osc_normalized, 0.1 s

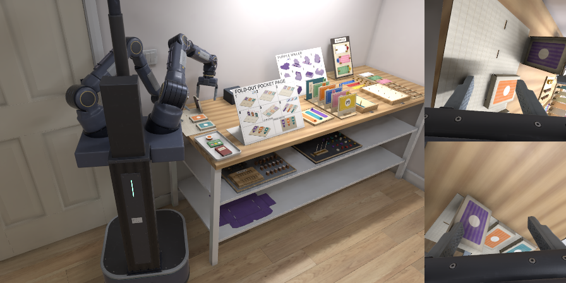R 502 -413 93, -27 13 -95, -41 -91 0, 98. L 391 -268 40, 40 -61 -68, 37 -57 73, 64. Base. Camera -1334 -166 945, 83 -13 -53, -14 -99 2

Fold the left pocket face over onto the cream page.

[-0.001, 0.052, -0.018, 0.007, -0.051, 0.103, -0.79, 0.000, 0.000, 0.000, 0.000, 0.000, 0.000, -0.19, 0.000, 0.000, 0.000]
